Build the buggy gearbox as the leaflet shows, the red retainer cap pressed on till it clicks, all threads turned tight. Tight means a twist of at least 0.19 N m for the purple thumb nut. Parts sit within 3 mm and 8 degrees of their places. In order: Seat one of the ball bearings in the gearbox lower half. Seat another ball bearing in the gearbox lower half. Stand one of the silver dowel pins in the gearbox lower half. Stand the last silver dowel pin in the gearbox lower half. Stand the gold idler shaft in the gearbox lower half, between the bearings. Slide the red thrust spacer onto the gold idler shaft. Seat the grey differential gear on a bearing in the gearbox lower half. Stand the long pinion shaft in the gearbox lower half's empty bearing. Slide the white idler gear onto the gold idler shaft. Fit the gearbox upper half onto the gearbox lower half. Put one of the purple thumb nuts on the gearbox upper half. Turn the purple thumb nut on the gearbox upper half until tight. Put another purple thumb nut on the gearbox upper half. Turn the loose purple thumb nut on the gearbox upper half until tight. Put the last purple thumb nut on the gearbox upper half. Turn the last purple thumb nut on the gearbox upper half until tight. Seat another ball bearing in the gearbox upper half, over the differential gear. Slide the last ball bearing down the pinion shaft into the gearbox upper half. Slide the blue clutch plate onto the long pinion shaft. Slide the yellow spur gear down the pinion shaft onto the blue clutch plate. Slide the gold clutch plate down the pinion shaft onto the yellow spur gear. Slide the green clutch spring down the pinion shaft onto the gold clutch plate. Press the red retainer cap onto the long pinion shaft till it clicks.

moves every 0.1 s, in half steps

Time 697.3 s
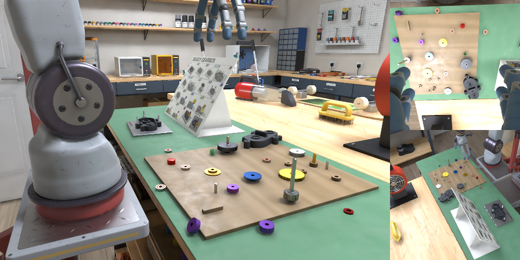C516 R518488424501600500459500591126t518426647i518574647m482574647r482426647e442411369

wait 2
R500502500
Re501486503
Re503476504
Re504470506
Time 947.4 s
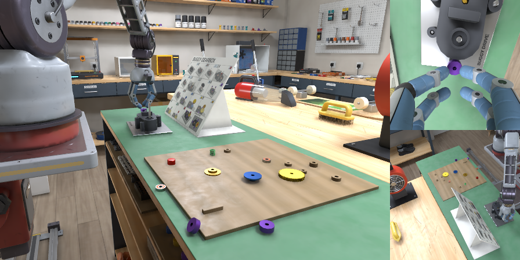C516 R450549537493600505419498441014t518485646i518515646m482515647r482485646e443427461

R491506491500406500500
R495502496500452500500
hold
hold
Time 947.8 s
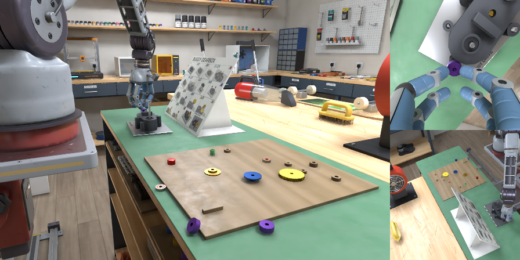C516 R449550536492600503442497419014t518485646i518515646m482515647r482485646e443428462

hold
R500502500t500503500i500497500m500496500r500503500
R502502501500508500500t500504500i500496500m500495500r500504500
R505502504500548500500t500504500i500496500m500495499r500504500
R510502507500592500500t500504500i500501500m500494500r500504500
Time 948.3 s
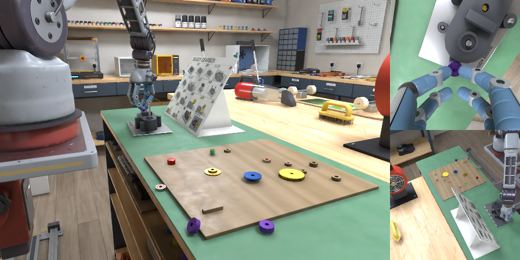C516 R450550537492600505425497434008t518488646i518513647m482511646r482489646e443428462

R514502507500614500500t500504500i500501500m500495500r500504500
R515502505500618500500t500499500m500495500r500504500
R515502501500616500500m500496500r500505500
R514502498500616500500r500505500
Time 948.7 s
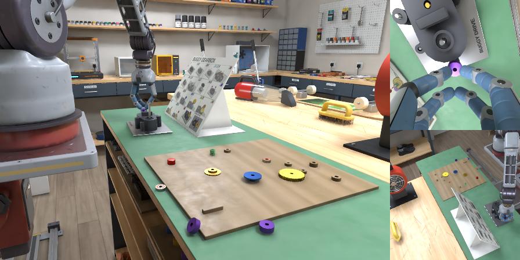C516 R453550538498600509401497512009t518489646i518514647m482506647r482492647e443426461

R513502495500616500500t500509497i500487495m500488494r500511495
R512502493500616500500t500519492i500474487m500475485r500524486
R512502488500616500500t501526485i500464477m500464473r500534474
R511502487500616500500m500465475r500533476
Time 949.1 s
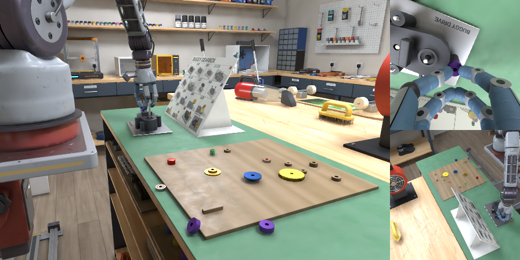C516 R456550536506600508442497582007t518490646i518513646m482504646r482495645e443426461

R507502486500616500500
R503502484500616500500m500466476
R499502484500618500500
R496502485498620499500
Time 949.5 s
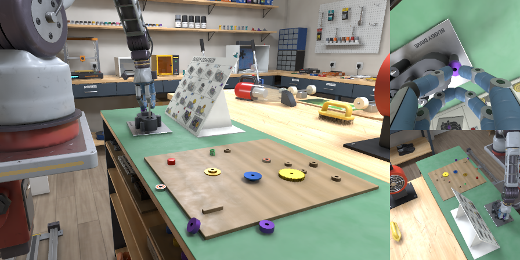C516 R457550533509600501523497597007t518490646i518513646m482504646r482495645e442426461

R494502486497620501500
R491502487500622500500
R491502491500596500500
R495502496500550500500
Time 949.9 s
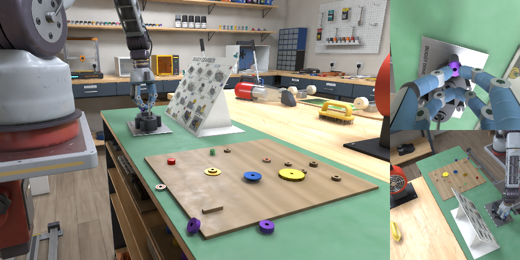C516 R455550530507600495582497557007t518490646i518513646m482504646r482495645e441427462

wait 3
R500498500t500523487i500466480m500469479r500529481
R500494500t500513494i500479490m500484490r500515491
Rt500500499i500496498m500503499r500497499
R502494501500492500500t500495500i500502500m500510501r500490501
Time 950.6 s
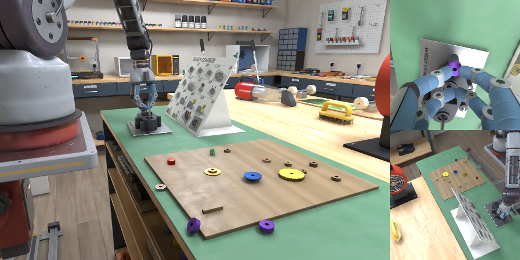C516 R455550530507600494584497555007t518490646i518513647m482505645r482494645e441427462

R505494504500456500500t500494500m500510501
R507498508500418500500t500495501
R508500511500398500500t500499501
R507500512500396500500
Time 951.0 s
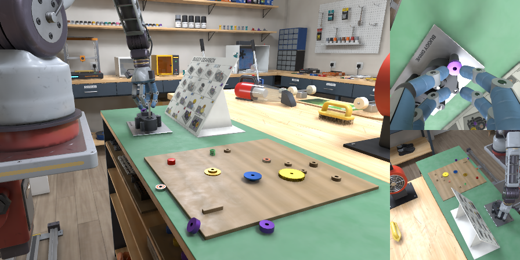C516 R456549532509600499540497592014t518485647i518515646m482515646r482485646e441426461

R505500513500396500500
R502500514502394501500
R499500515502394501500
R497500514500394500500
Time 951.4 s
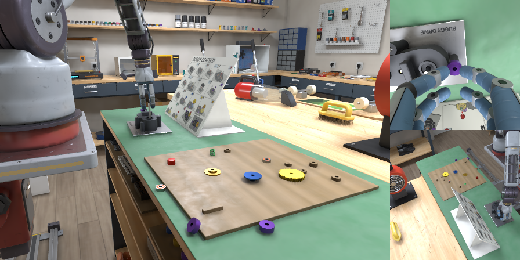C516 R456550535507600506465497594013t518485647i518515646m482515646r482485646e442425461

R494500513500394500500
R492500512500394500500
R490500511500394500500
R488500507500394500500
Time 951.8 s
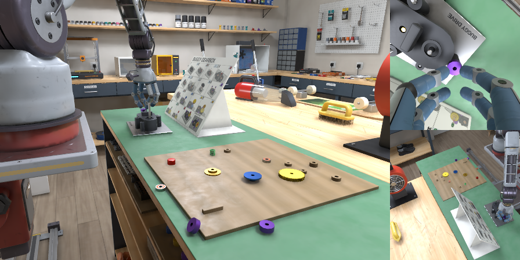C516 R455550537502600509415498552013t518485647i518515646m482515646r482485646e443426461

R487502505500394500500
R486506502502402501500
R490506502502436501500
hold
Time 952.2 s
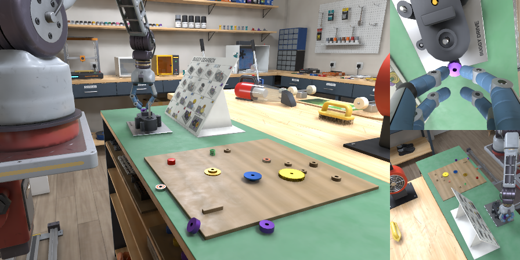C516 R452550538496600509401497488013t518485647i518515646m482515646r482485646e443426461

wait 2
R500502500t500504499i500497500m500497500r500503500
Rt500506499i500495500m500496500r500504500
R500502500t500506500m500496500r500504500
R500504500498506499500t500505500i500498500m500495500r500504500
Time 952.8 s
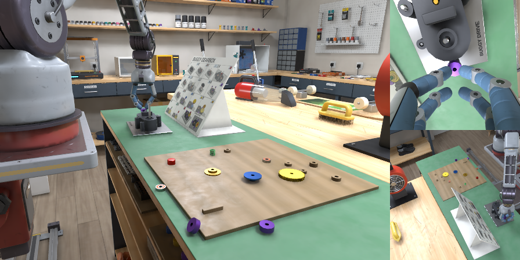C516 R452550538496600509401497488008t518489647i518514647m482512646r482488646e443426461

R505504498498542499500t500499500i500499499m500495500r500504500
R510506498500580500500i500499499m500495500r500505500
R513504495500600500500m500495500r500505500
R512504494500598500500t501500500m500498500r500502500
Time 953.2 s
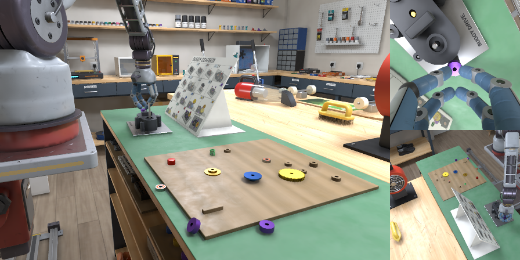C516 R454550538501600509406498534008t518489646i518513647m482507647r482493647e443426461

R507504495500564500500t501510496i500485494m500487493r500513493
Rt501520490i500472485m500474483r500526483
Rt500527485i500463476m500465475r500534475
Rt500526485m500467477r500533477
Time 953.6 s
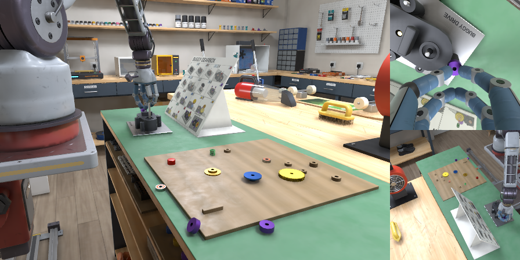C516 R455550537503600509419498559007t519490646i518513647m482505645r482495645e443426461

R499504497500508500500
R503504495500544500500
R506504492499574502500
R505504494499558502500
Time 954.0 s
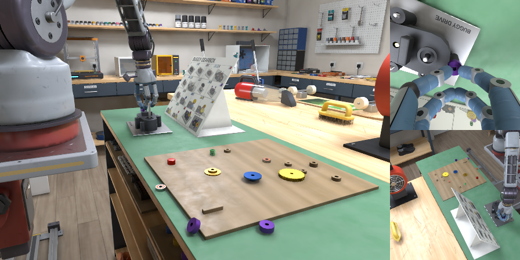C516 R456550537505600507438497578007t519490646i518513646m482505645r482495645e443426461

R502504496500526500500
hold
hold
R501504494500544500500
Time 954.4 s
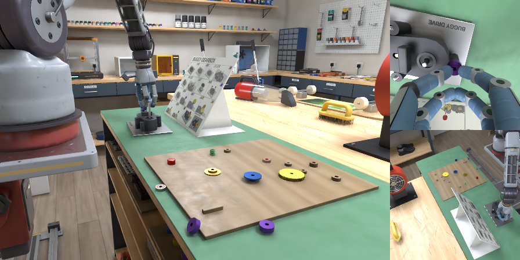C516 R456550536506600507447498585007t519490646i518513646m482505645r482495645e442426461

R503504490500582500500
R502504492500566500500
hold
R498504499500506500500
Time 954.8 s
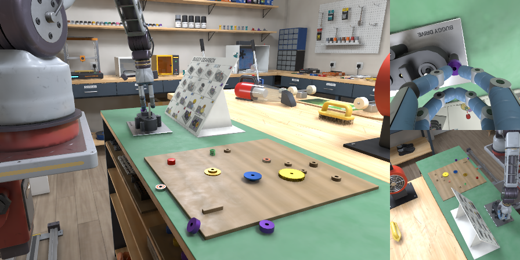C516 R457550534508600504484498599007t519490646i518513646m482505645r482495645e442426461

hold
hold
R498504495500544500500
R499504488500582500500
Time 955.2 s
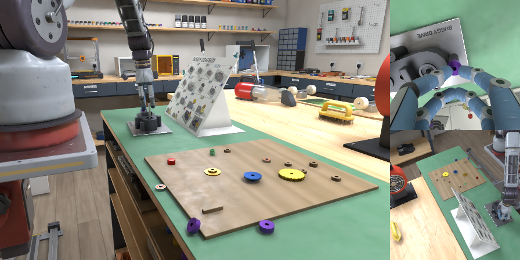C516 R457550534508600503495498600007t519490646i518513646m482505645r482495645e442426461

R498504490500566500500
hold
R500504500500506500500
hold
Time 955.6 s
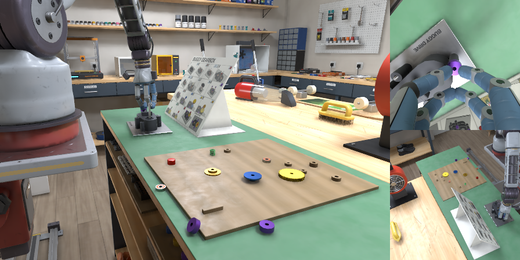C516 R457550533509600500524498597007t519490646i518513646m482505645r482495645e442426461

hold
R495506496500546500500
R494506490500582500500
R495506493501566498500
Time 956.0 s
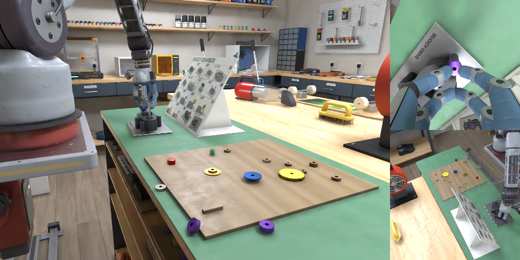C516 R457550531508600498550498586007t519490646i518513646m482505645r482495645e442427462

hold
R499506502500506500500
hold
hold
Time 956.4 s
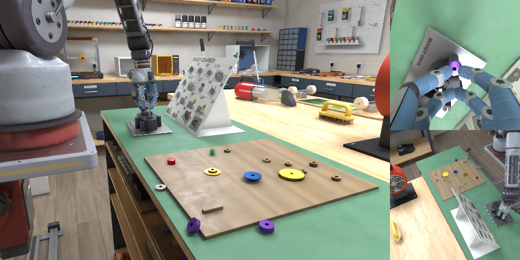C516 R456550531508600497560498580007t519489646i518513646m482505645r482495645e442427462

R496506498500538500500
R492506494498570499500
R494506495499556497500
R496506498501524498500
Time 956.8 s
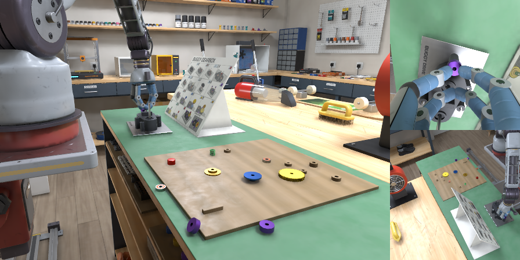C516 R455550530507600494582497557007t519490646i518513646m482505645r482495645e441427462

R500506500500506500500
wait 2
R500502500i500463477r500532478
R500498500t500519490i500471484m500476485r500523486
R500496500t500506496i500488494m500495496r500505496
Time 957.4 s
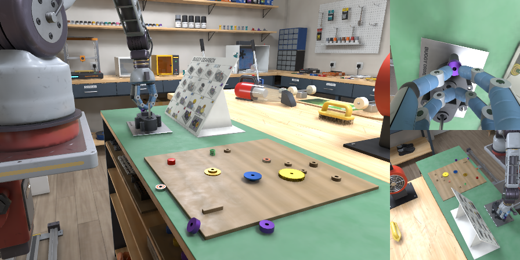C516 R455550530507600494583498555007t519490646i518513647m482505645r482495645e441427462

R502496501500494500500t500497500i500501499m500509501r500492501
R505496504500460500500t500495500i500502500m500510501r500491501
R505498509500420500500t500495501i500503500r500492502
R506500512500400500500t500497501i500503501m500505501
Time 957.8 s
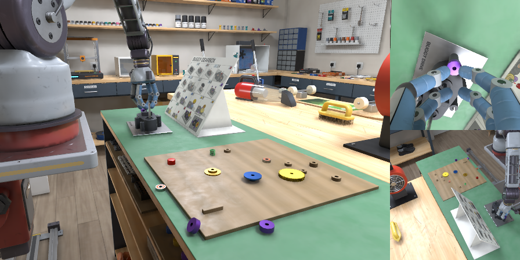C516 R456550531508600496564498577012t519485646i518514646m482513646r482487646e441426462

R507500512502396501500
R505500513502396501500
R502500514500396500500t500501500
R499500515500396500500
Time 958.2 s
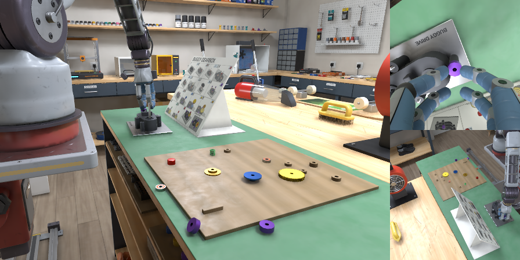C516 R457550534509600503494497600014t519484647i518515646m482515646r482485646e442426461

R497500514500396500500
R494500513500396500500
R492500512500396500500
R490504511502394501500
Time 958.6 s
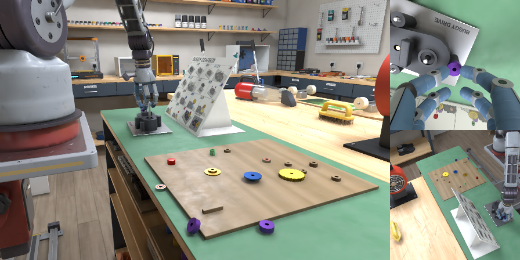C516 R455550537504600508428498569014t519485647i518515646m482515646r482485646e442426461

R489506508502402501500
R492506503500438500500
R496502500500476500500
hold
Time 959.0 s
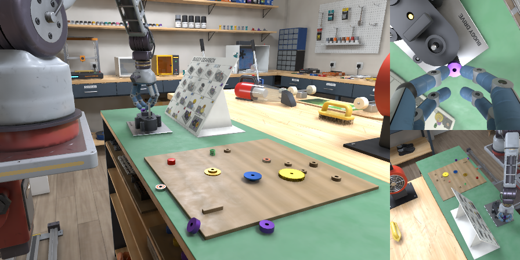C516 R454551538500600509404497529014t519485647i518515647m482515646r482485646e443426461

R500502500
Rt500499500
hold
Rt500503500i500497500m500497500r500503500
R500504500t500505500i500495500m500496500r500505500
Rm500496500
Rt500505500i500494500m500496500r500505500
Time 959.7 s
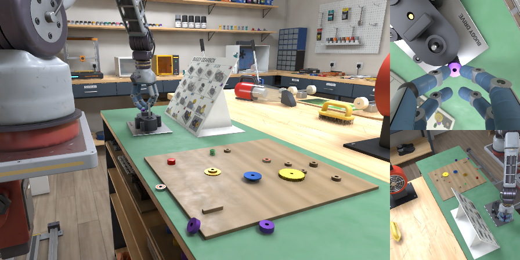C516 R454551538500600509404497529011t519487647i518514647m482512646r482489646e443426461

Rt500506499i500493499m500496500r500505500
Rt500507499i500492499m500496500r500505500
Rt500507499i500491498m500495500r500504500
R500508500500500500500t500501499m500495500
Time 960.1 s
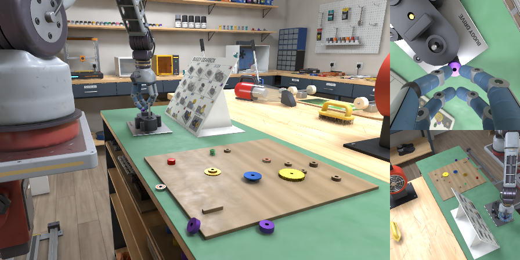C516 R454550538500600509404497529008t519489648i518513648m482508647r482494647e443426461

R503508499500524500500t500503498i500494497m500499499r500502499
R509508495500568500500t500513494i500480491m500485492r500516492
R512508494500582500500t500523488i500468482m500473483r500529482
R506508496500550500500t501530483i500459473m500465475r500536474
